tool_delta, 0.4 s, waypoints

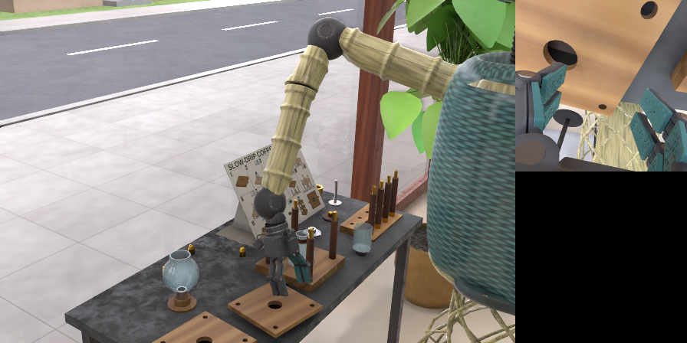R 102 847 1344, 27 92 -28, 72 0 70, 83. Base. Camera 919, 0 36 93, 100 -1 0

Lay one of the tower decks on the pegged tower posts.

R511499529500500500500 B500500500
